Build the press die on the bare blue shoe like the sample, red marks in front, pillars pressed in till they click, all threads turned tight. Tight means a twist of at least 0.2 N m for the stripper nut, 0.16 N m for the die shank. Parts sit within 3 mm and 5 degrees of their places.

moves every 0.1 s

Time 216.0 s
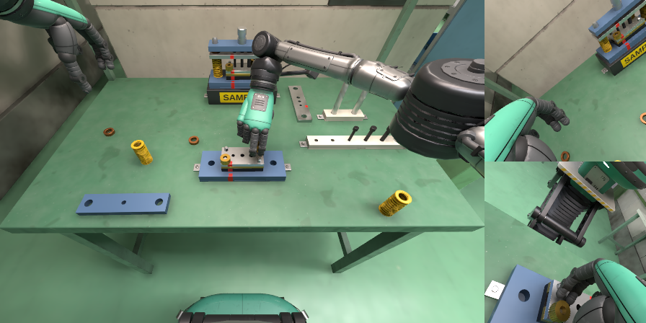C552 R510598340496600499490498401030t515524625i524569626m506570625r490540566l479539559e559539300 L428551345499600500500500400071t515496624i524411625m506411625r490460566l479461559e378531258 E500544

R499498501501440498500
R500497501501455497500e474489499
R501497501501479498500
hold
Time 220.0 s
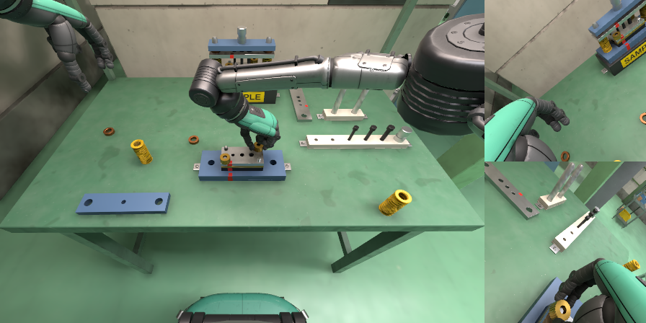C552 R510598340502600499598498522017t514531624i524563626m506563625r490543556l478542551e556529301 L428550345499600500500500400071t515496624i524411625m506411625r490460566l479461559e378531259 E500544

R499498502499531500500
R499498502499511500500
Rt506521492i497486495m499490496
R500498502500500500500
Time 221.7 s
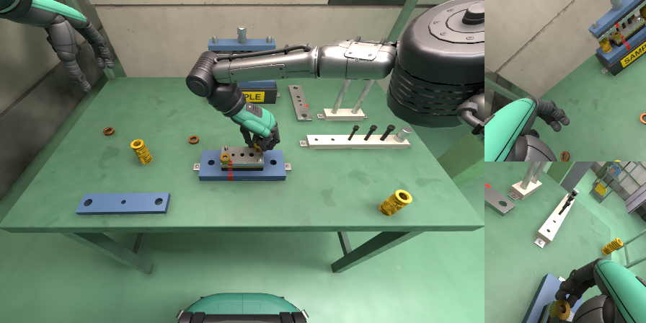C552 R509598340502600498600498496020t517530624i524566626m505564625r490543556l478542551e554526301 L428550345500600500500500400071t515496624i524411625m506411625r490460566l479461559e378531258 E500544

R498499501500442499500t500498500i499502500m500501500
R498499499500440499500t500495500i500504500m500503499r500500501
R499499498500441499500t499496500m501504500r500499502l500499504e539480491
R500499498500441499500t499497500m501504500r500498506l500499503
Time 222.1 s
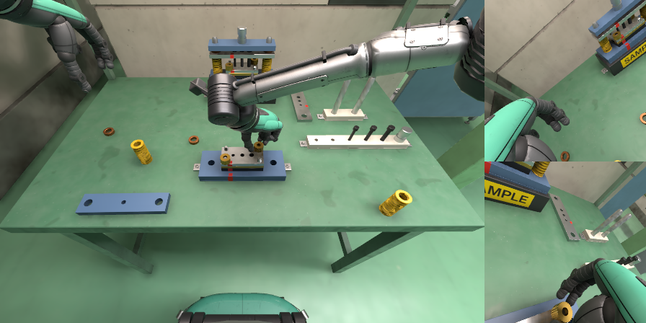C552 R509598340504600501561497579028t516526624i523569626m505569625r490542557l478541552e568517298 L428550345500600500500500400071t515496624i524411625m506411625r490460566l479461559e378531258 E500544

R501500499500441499500m501501500r500499504l501498506e548487484
R501500499499441500500t499499500i500500499r500499507l501499504
R501500499499442500500m500499500l500500503e545496479
R502500500500443500500r500499503l500500502
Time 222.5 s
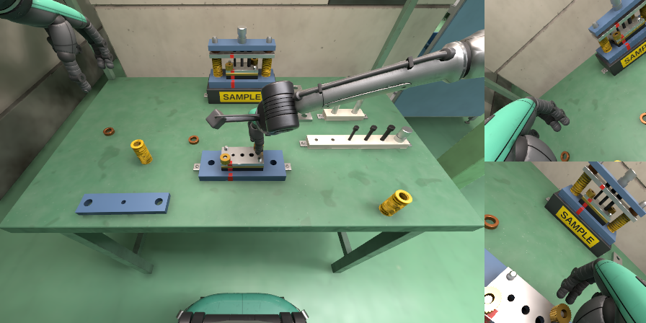C552 R509598339503600502479498598030t515524624i523569625m506570625r490540564l479540558e587513290 L428550345500600500500500400071t515496624i524411625m506411625r490460566l479461559e378531258 E500544

R501499500500452500500r500500502e522493485
R501499501500466500500e506485491
R501499501500474500500l500500501
R500500501499476500500
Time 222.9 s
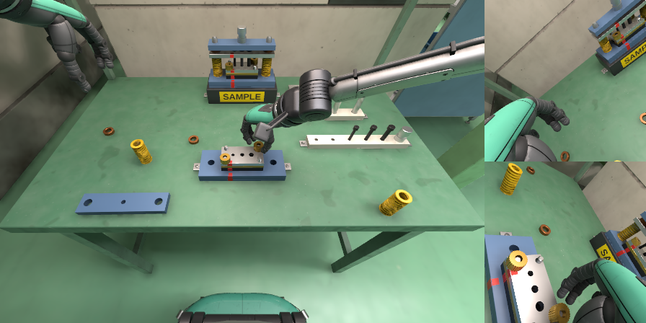C552 R510597339502600504429499570030t515524624i523570625m506569625r490540566l479539559e592508286 L428550345500600500500500400071t515496624i524411625m506411625r490460566l479461559e378531258 E500544

R501500502500476500500e506510500
R501500502500474500500e518534500 Le500501500
R502501500500472500500t500501500
R503500500500471500500
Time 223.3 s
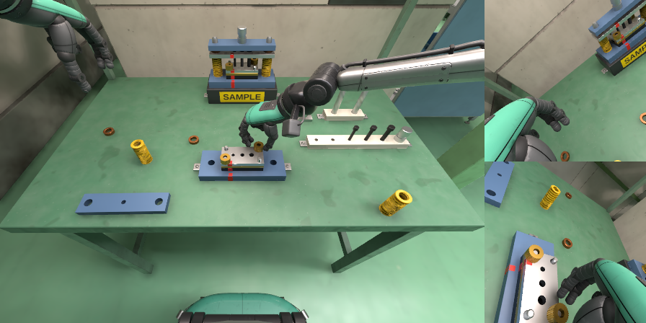C552 R509598340501600504410499544031t515523625i523570625m506569625r490540566l478539560e597518286 L428550345500600500500500400071t515496624i524411625m506411625r490460566l479461559e378531258 E500544

R501500500500471500500
R500500500500464499500
R501501500500455499500
R501501500499448499500e467521520
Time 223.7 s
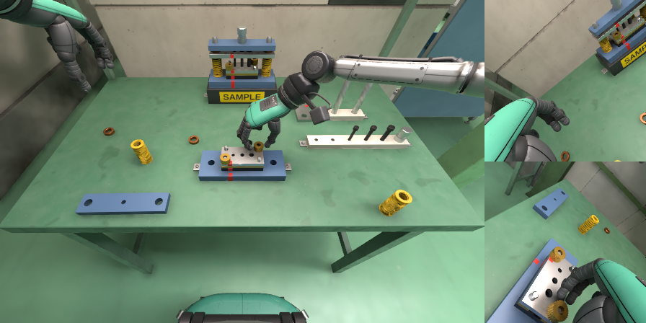C552 R510598340499600503401500487030t515524625i523570625m506569625r490540566l478539560e594531290 L428550345500600500500500400071t515496624i524411625m506411625r490460566l479461559e378531258 E500544

R500501500499443499500
R499500500500441500500e444508524
R499500500500440500500
R499499500500440498500
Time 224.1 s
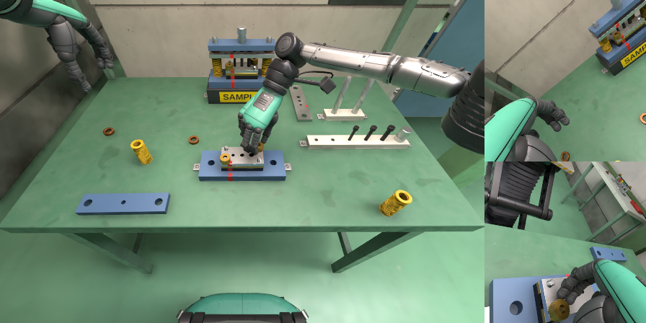C552 R510598340496600501445498417030t515524625i523570625m506569625r490540566l478539560e573536298 L428550345499600500500500400071t515496624i524411625m506411625r490460566l479461559e378531258 E500544

R499500499500440498500e436499509
R499500500501440498500
R500499501501440498500
R500498501501451498500e471492498
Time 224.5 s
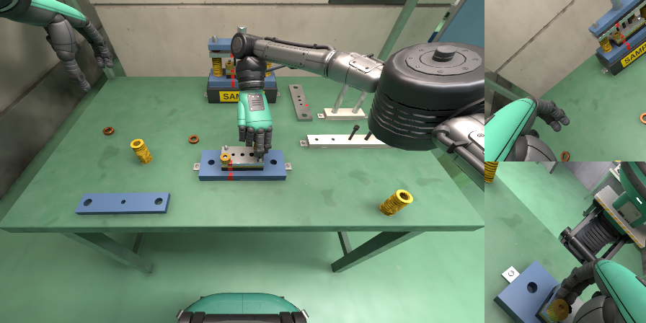C552 R509598339496600498519499402030t515524625i523570625m506569625r490540566l478539560e550536300 L428550345500600500500500400071t515496624i524411625m506411625r490460566l479461559e378531258 E500544

R500498501501474498500
R501499501
hold
R501500501501500499500
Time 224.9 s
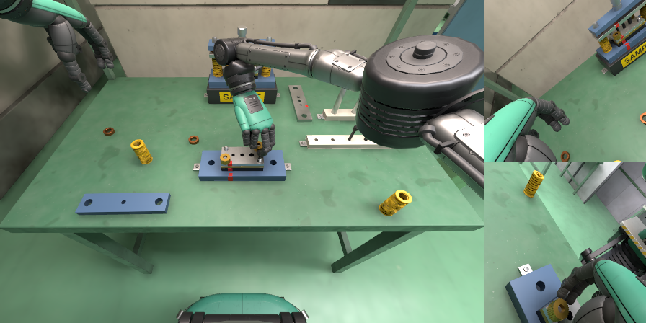C552 R509598340498600497550498413030t515524625i523570625m506569625r490540566l478539560e547534300 L428550345500600500500500400071t515496624i524411625m506411625r490460566l479461559e378531258 E500544

Rt500505500i500496500m500495500
R500499500501501500500
R500499500500503500500t500505500i500496500m500495500
R501500500500506500500t500505500i500501500m500495500
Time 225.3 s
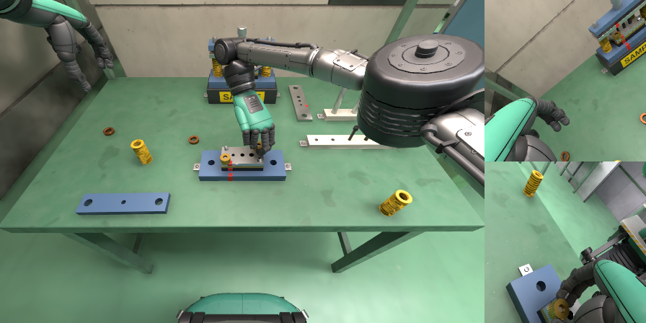C552 R509597340499600498549499413022t515529625i523567625m506565625r490540566l478539560e547534300 L428550345500600500500500400071t515496624i524411625m506411625r490460566l479461559e378531258 E500544

R501500500500518500500m500498500
R501500501501539500500t500504499i500498500m500499499
R501501501501554500500t502511497i500494499m500495498r500500497l501500498e535504501
R502500501501559501500t503517494i499490498m500492496
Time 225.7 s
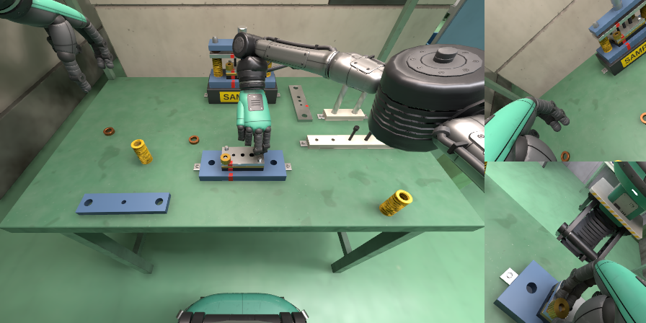C552 R509598340499600500501500400019t514531624i524567625m506564625r490540566l479539559e555536301 L428550345500600500500500400071t515496624i524411625m506411625r490460566l479461559e378531258 E500544

R502499501501560501500t504520493i499489497m500490496r500500497l501500497e561499494
R502499501500561502500t504520493i498488497m500490496r500500497
R502499500500561502500l500500498e565494482
R502499500501561501500r500500497l500500498
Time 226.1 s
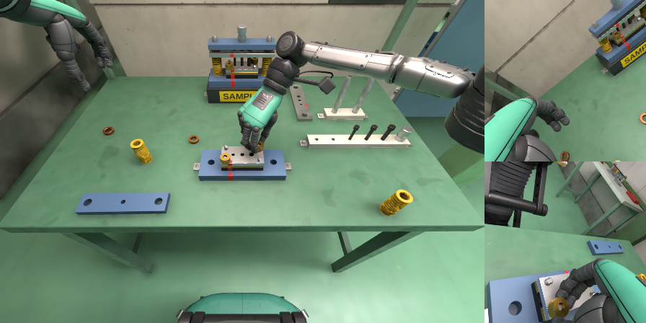C552 R510598340499600502423500436017t515533624i524566626m507562625r491540562l479540556e580535296 L428550345500600500500500400071t515496624i524411625m506411625r490460566l479461559e378531258 E500544

R502499500501558501500l500500498e550485476
R501499500502553502500r499500497l500501498
R500498500502549502500e526473482
R499498499501541502500m499492497r500501497l500501498e512465488
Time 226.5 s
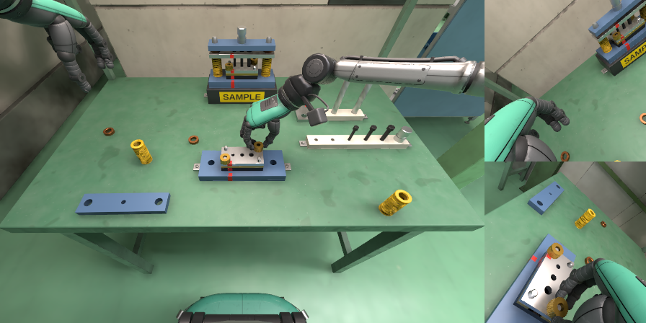C552 R510598341501600504400501502016t516532624i524566626m507561624r490540559l479540554e597527288 L428550345500600500500500400071t515496624i524411625m506411625r490460566l479461559e378531259 E500544

R498498500501532501500
R498498500501527501500
R498498500500526501500t503521492m500494497r499501499l500501499
R498498500500527500500e493484500
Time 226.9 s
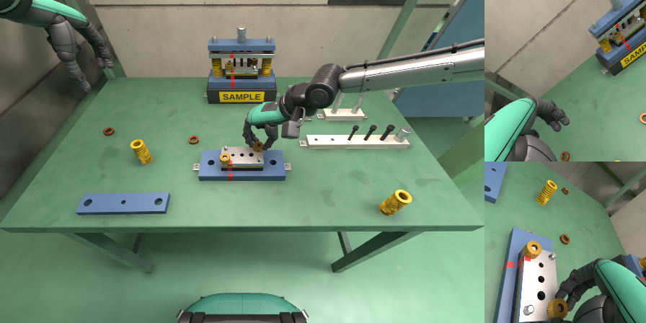C552 R511598340501600504414499552016t515531624i524565625m506560624r490541557l478541552e595513286 L428550345500600500500500400071t515496624i524411625m506411625r490460566l479461559e378531258 E500544

R498499500500530500500e502506501
R498498500501532501500m500495498r500502499l500500499e505519502 Le500503501
R498498501501532501500 Le500500500
R498498501501539500500
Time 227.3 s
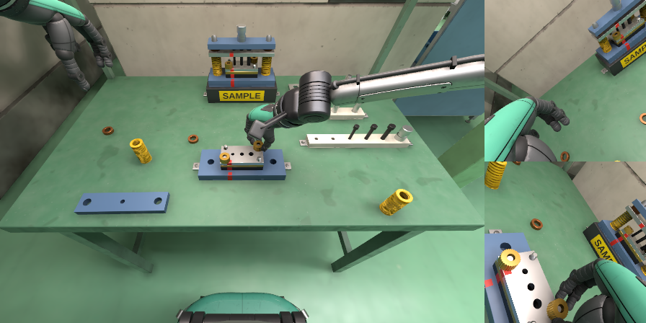C552 R511598339502600503445499583016t514531624i524564625m506560624r490543556l478542551e595516286 L428550345499600500500500400071t515496624i524411625m506411625r490460566l479461559e378531258 E500544

R497498501501551500500
R497498501501559500500e460507523
R497498502501561500500
R497498502501560500500e448509521
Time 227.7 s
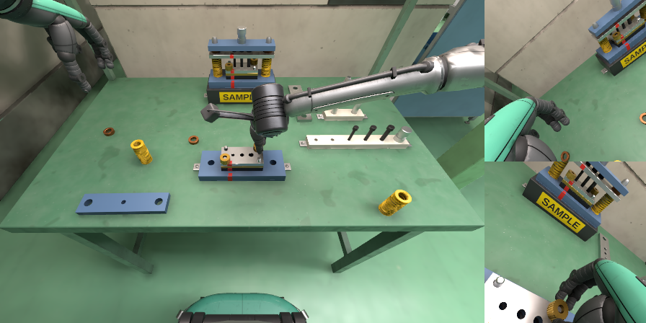C552 R511598339503600501522498598017t513530624i524564625m506560624r490543556l478542551e582520295 L428550345499600500500500400071t515496624i524411625m506411625r490460566l479461559e378531259 E500544

R497498502501560500500
R497498502501561499500t508522493e450517513
R498499502500561499500
R498499502500561500500e459517505
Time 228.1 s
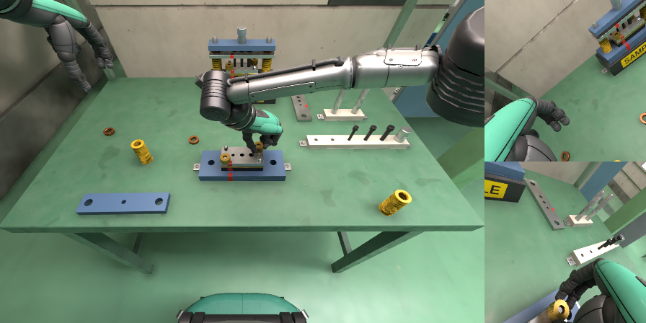C552 R510598339503600499589497545017t512531624i523564625m506561625r490543556l478542551e562527301 L428550345499600500500500400071t515496624i524411625m506411625r490460566l479461559e378531259 E500544

R499500502500560500500t509523492e459503502
R499499502500545500500e468494500
R499498502500522500500
hold
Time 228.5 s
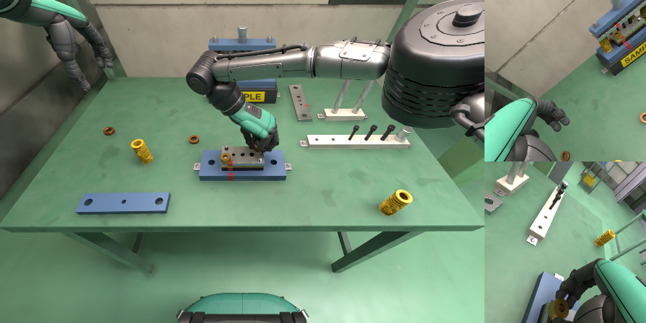C552 R510598339502600498599498484017t514532624i524565626m506562625r490543556l478542551e551527301 L428550345500600500500500400071t515496624i524411625m506411625r490460566l479461559e378531259 E500544

Rt508520493i498488496m500492497
R500500500
hold
hold
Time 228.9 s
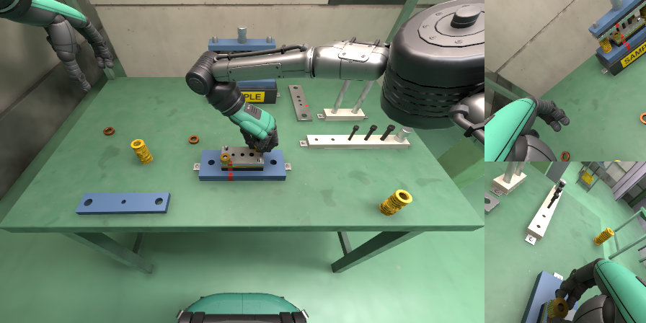C552 R509598339502600498599498484016t516532624i523566626m506561625r490543556l478542551e551527301 L428550345500600500500500400071t515496624i524411625m506411625r490460566l479461559e378531259 E500544

hold
hold
R501499503499494500500t503512497i499493498m500496499
R501498504499485500500t500501500i500499500m500499500
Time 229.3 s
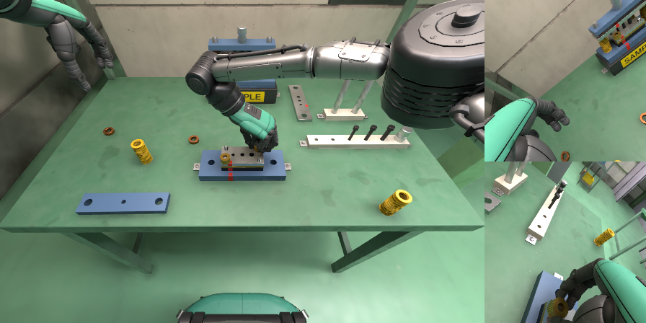C552 R509598339502600498599498487017t516532624i523566626m506561625r490543556l478542551e551527301 L428550345500600500500500400071t515496624i524411625m506411625r490460566l479461559e378531259 E500544

R501498504499468500500t500499500i500501500m500501500
R500499504499451499500t501499500i500502500m500501500e523479497
R500499503500443499500t501499500i500502500m500501499e529474495
R499499501500441499500t501499500i500503500m500501499
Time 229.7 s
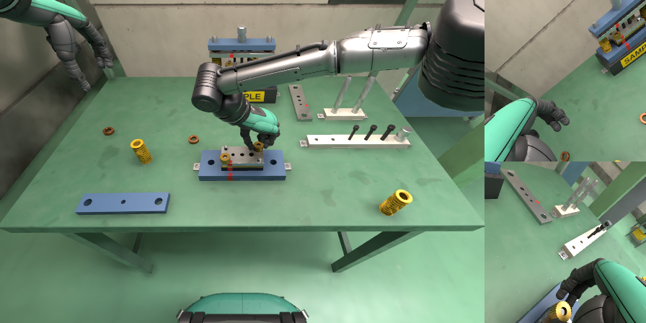C552 R510598340504600499593497538023t515529625i523568626m506565626r490543556l478542551e559519299 L428550345500600500500500400071t515496624i524411625m506411625r490460566l479461559e378531258 E500544

R499499499499441499500t500496499i500503500m500504499r500499502l500499501
R500500498499441499500t499496499i500501500m501505500r500498506l501498505e542485488
R501500499500441499500t499496499r500498504l501499504
R501499499500442499500t499499500r500497504l500500504e547491481
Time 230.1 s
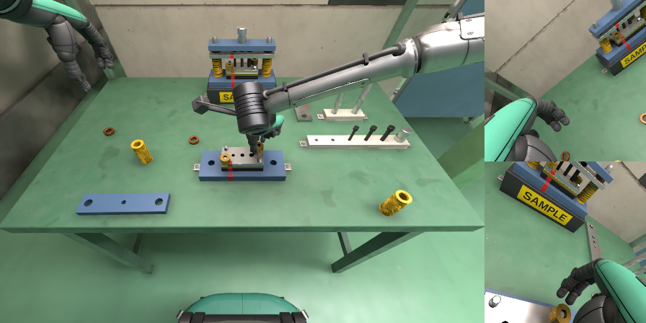C552 R510598340505600502520497598031t516524624i523570626m506569625r490541560l478540554e578513295 L428550345500600500500500400071t515496624i524411625m506411625r490460566l479461559e378531258 E500544

R501500499499442499500r500498504l500499504
R501499500499444499500l501499504e535496481
R502499500500455500500
R501499501500468501500r500500502e506489492
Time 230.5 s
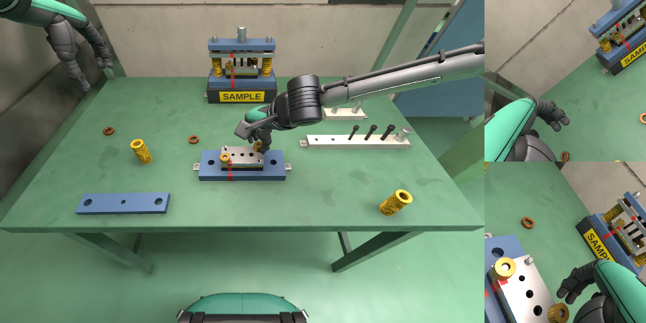C552 R510598339504600504445499583031t515524624i523570626m507570625r490539564l479539559e592510287 L428550345500600500500500400071t515496624i524411625m506411625r490460566l479461559e378531258 E500544

R500500501499475500500l500500501
R500500500499477500500r500501501
R501500500500477500500r500501501e504504499
R502499502500476500500e517525499
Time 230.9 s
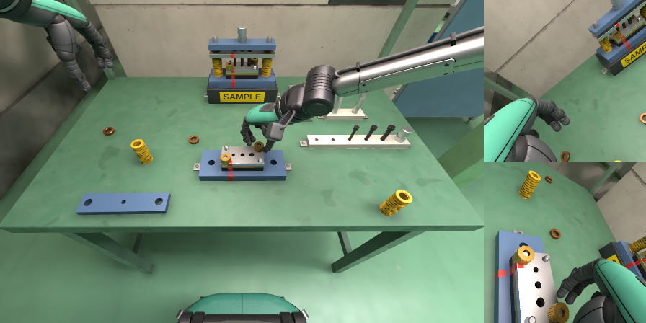C552 R510598340502600504419499559031t515524624i523570626m507570625r490540566l478539560e592507286 L428550345500600500500500400071t515496624i524411625m506411625r490460566l479461559e378531258 E500544

R501500501500475500500e521542500
R502501500500474500500e518546500
R502501499500474500500e510543501
R501501500500468499500e501546504
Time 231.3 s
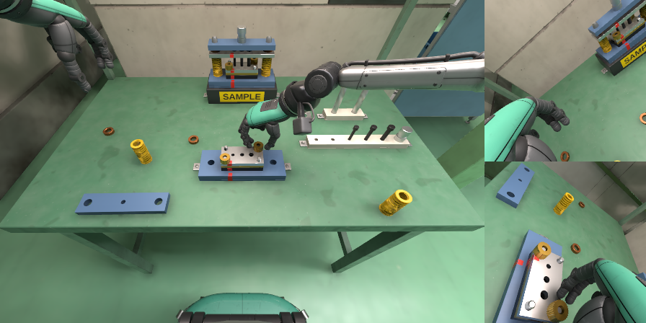C552 R510598340500600504403499525031t515524624i523570626m507570625r490540566l478539560e598525286 L428550345500600500500500400071t515496624i524411625m506411625r490460566l479461559e378531258 E500544

R501499501500457499500e487542510
R502502500499449499500
R500500500499444500500
R499500500499441499500
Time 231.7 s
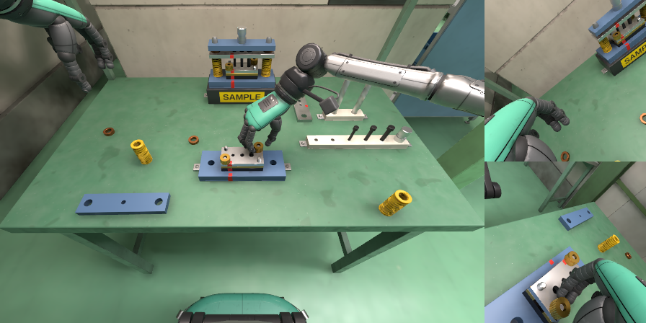C552 R510598340498600503410500456031t515524624i523570626m507570625r490540566l478539560e588539292 L428550345499600500500500400071t515496624i524411625m506411625r490460566l479461559e378531258 E500544

R498500500500441499500e440499523
R498499500500450499500
R499497500500472499500
hold
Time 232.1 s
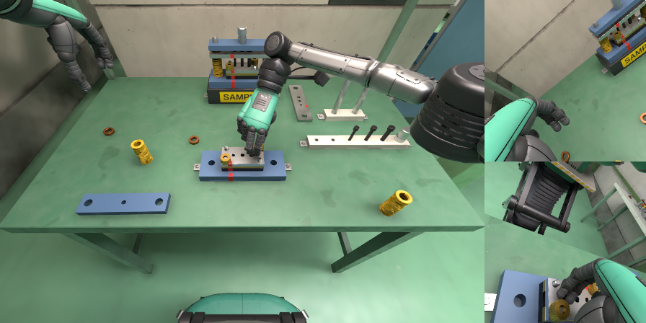C552 R510598340496600500457498410031t515524624i523570626m507570625r490540566l478539560e569540299 L428551345500600500500500400071t515496624i524411625m506411625r490460566l479461559e378531258 E500544

hold
R501500501
hold
Rt500504500i500494499m500496500
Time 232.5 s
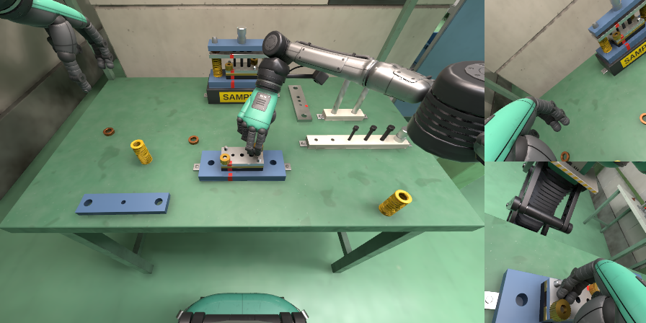C552 R510598340497600500458499409031t515524624i523570626m507570625r490540566l478539560e568539299 L428550345500600500500500400071t515496624i524411625m506411625r490460566l479461559e378531258 E500544

hold
R501499500500503500500t500504500i500494500m500495500e503496500
R501499500500507500500t500503500i500501500m500495500
R501500500501515500500t500503500m499500500
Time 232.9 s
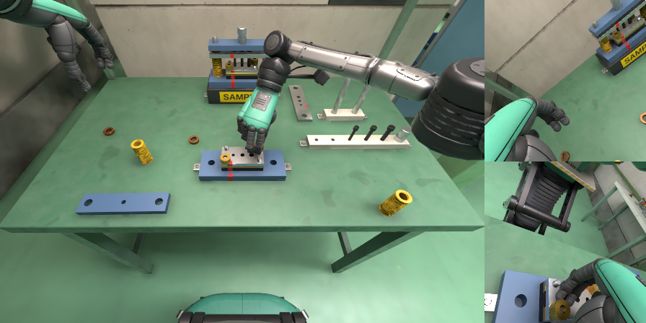C552 R510598340497600501454499411022t515528624i524566626m507566626r490540566l478539560e570538299 L428550345500600500500500400071t515496624i524411625m506411625r490460566l479461559e378531258 E500544

R501500500501532500500t500503501
R501500500501547500500t500504499i500496499m500496498e549497484
R501499499501553501500t501511496i499491498m500492497r500500497l501500498
R501499499501554501500t502518493i498487497m500488496e547489478
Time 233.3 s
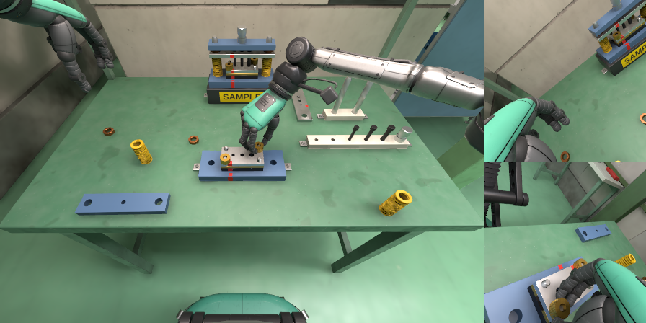C552 R510598340499600503412501453019t514531624i524566625m506564625r490540565l479539559e587537293 L428550345500600500500500400071t515496624i524411625m506411625r490460566l479461559e378531258 E500544

R500499499501553501500t503518493r500500497l501500497
R499498499501550502500t503518494r500500497e528477482
R499498499501542502500r500500497l501500497
R499498499501536501500t503519494m500493497r500500497e506469493
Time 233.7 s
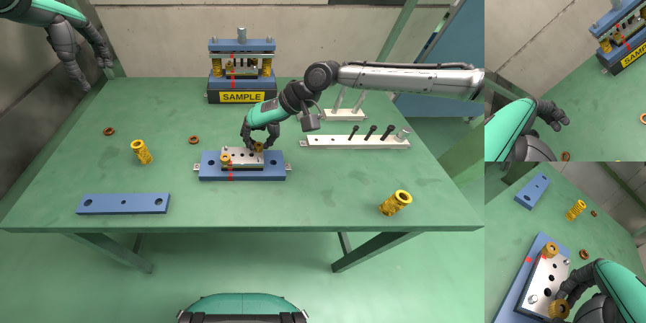C552 R510598340501600504403500522017t514531624i524565625m506562625r490540561l479539556e599529286 L428550345500600500500500400071t515496624i524411625m506411625r490460566l479461559e378531258 E500544

R498498499500533501500r500500497l500500498
R498498499500531501500l500500498e494470499
R497498499500531501500t504519493r500501497l500500498
R497498500501531500500
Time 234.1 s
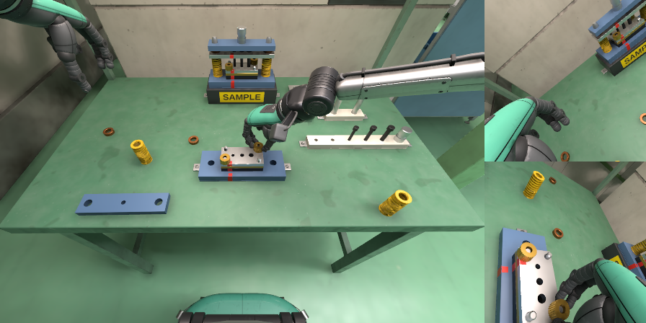C552 R510599339502600503423500564018t514531624i524564625m506562625r490540558l479539553e597518285 L428550345500600500500500400071t515496624i524411625m506411625r490460566l479461559e378531258 E500544

R497498500501535500500
R496497500501543501500i499491497m499493497r499501499l500501499e485503511
R496497501501547501500e475503516
R496497501501543501500t506520494r500501499l500501499e473502516
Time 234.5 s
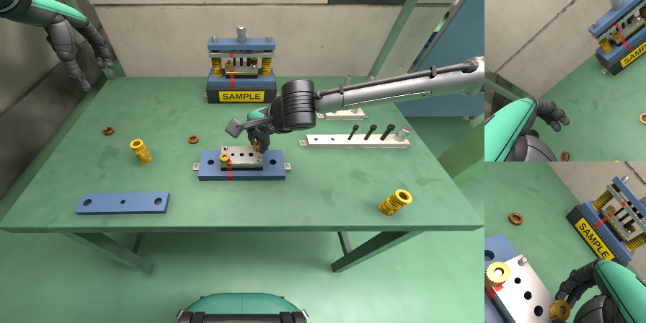C552 R510598339504600502472499596018t513530623i524563625m506562625r490541557l479540552e591518289 L428550345499600500500500400071t515496624i524411625m506411625r490460566l479461559e378531258 E500544

R496497501501538500500e472502515
R496497502500536500500e468503515
R497498502500536500500t507521493i499493498m500492497r499502499l500501499e467505514
R498498502500536500500
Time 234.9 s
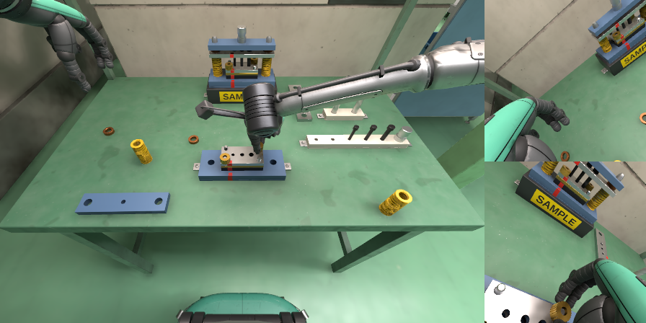C552 R509598339504600501525498597017t512530624i524561624m506563625r490542556l478541551e580520295 L428550345499600500500500400071t515496624i524411625m506411625r490460566l479461559e378531258 E500544

R498498501500536500500
R498498501500537500500e469508509
R498498501500531500500t510521493i498495498m500490495
R499498501499517499500
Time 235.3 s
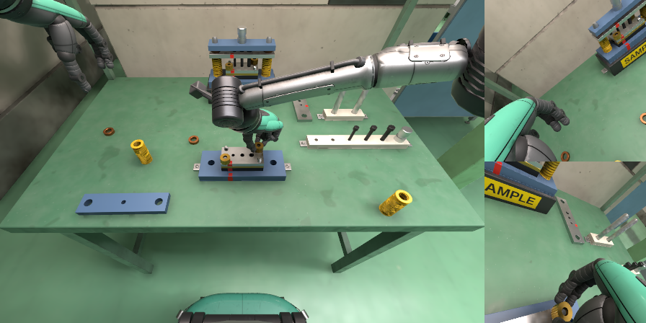C552 R509598340503600500565498576017t514531624i524560624m506565626r490543555l478542550e568523299 L428550345499600500500500400071t515496624i524411625m506411625r490460566l479461559e378531258 E500544

R500499500499506499500t505516495i499497499m500487495
Rt498510496m500487494
Rt495508497m500486494
R500499499500500500500t494509497i500496499m500490496
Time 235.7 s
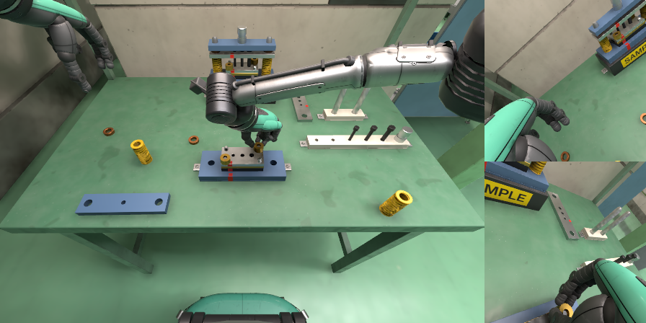C552 R509598340504600500572498570008t524538622i523558624m506564625r490543555l478542550e567524299 L428550345500600500500500400071t515496624i524411625m506411625r490460566l479461559e378531258 E500544

Rt494511496i499495499m499488496
Rt494512496
hold
hold
R502500496499497500500t495509497m500489496r500500501l500500501
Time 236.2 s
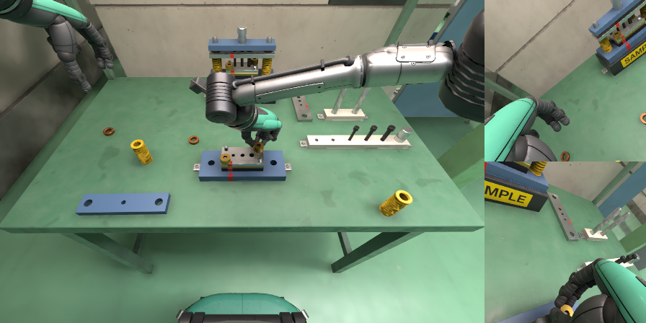C552 R509598341504600500572497570006t522539622i522556623m506564626r490543555l478542550e567524299 L428551345500600500500500400071t515496624i524411625m506411625r490460566l479461559e378531258 E500544

R502500495499494500500t494500500i501504501m500496498r500498504
R502500495499493499500t493489502i501511502m500503499r500497508l501498504
R502500496499493499500t492485502i501513502m500505499r500498505l501498505
R503500496499493500500t490484502m501505499
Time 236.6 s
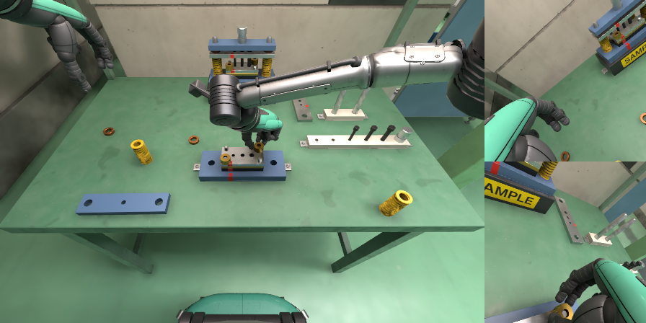C552 R509598340504600500565497576021t519530624i523565625m506567625r490540562l478540554e569523299 L428551345500600500500500400071t515496624i524411625m506411625r490460566l479461559e378531258 E500544

R502500498499493500500t493490501r500500502
Rt498497500m500501500l500500502
R500500500500498500500t501501500r500500502
Rt502503500r500500502l500500502
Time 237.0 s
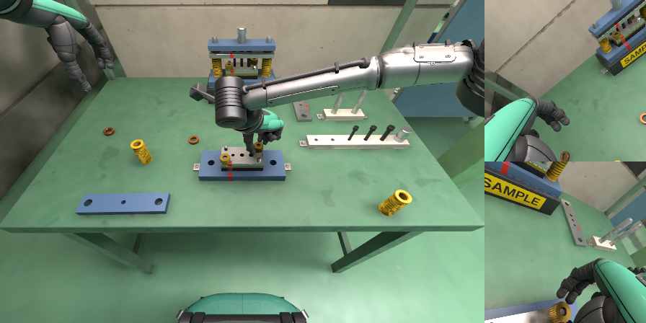C552 R510598340504600499560498580032t514522624i523569626m506570625r490540564l478539557e571523298 L428550345500600500500500400071t515496624i524411625m506411625r490460566l479461559e378531258 E500544

Rr500500502
Rt501503500i500496500m500498500l501500502
R501499499500501502500t500505500i500494500m500496500
R502499498501501504500t500505500i500494500m500496500
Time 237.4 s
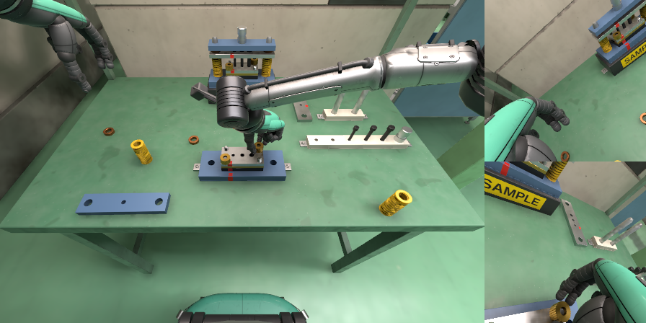C552 R510598340503600500560498580026t515526624i524566626m506568625r490540566l479539559e572523298 L428550345500600500500500400071t515496624i524411625m506411625r490460566l479461559e378531258 E500544

Rt500505500i500494500m500496500
R501500499500500502500t500502500i500498500m500496501
R500500500500501501500t500499499m500498500
Rt501513496i499492497m500495497r500500499l500500499
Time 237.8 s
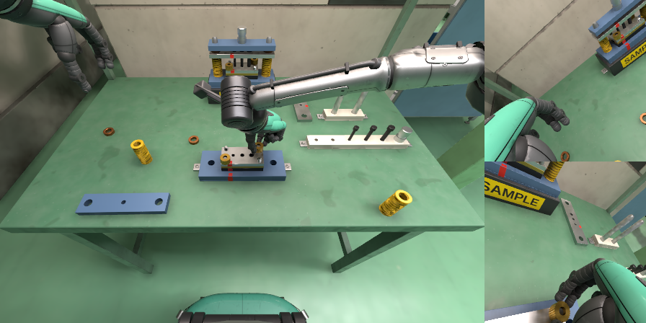C552 R510598339500600500561500579021t515528624i524563626m506564626r490540566l479539559e574523298 L428550345500600500500500400071t515496624i524411625m506411625r490460566l479461559e378531258 E500544

R500500499500502500500t503527491i498486495m500489495r500500497l500500497
R500500499499504500500t503527490i498486495m500489495
R500500500499510500500t502524492r500500497l501501497
R500500500500515500500t502524491m499489495r500500497l501501498e487501503
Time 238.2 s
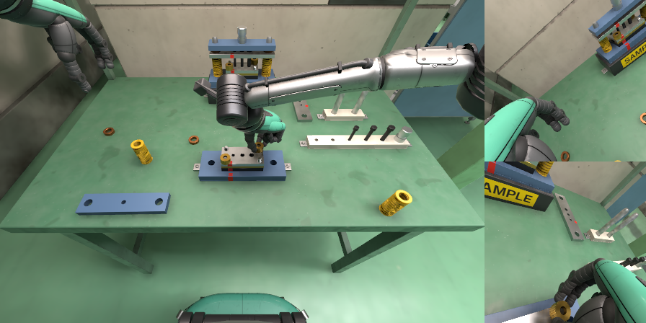C552 R510598340499600500569501572017t514531624i524562625m507564625r490540562l479540556e572524298 L428550345500600500500500400071t515496624i524411625m506411625r490460566l479461559e378531258 E500544

R500499500500518500500m499488495l501501498
R500500500500519499500t504523492i497488496m499489496r500500497l500500498
R500500500500518500500
R501500499500518500500t508525491i497487496m499488495r500501497l500500498
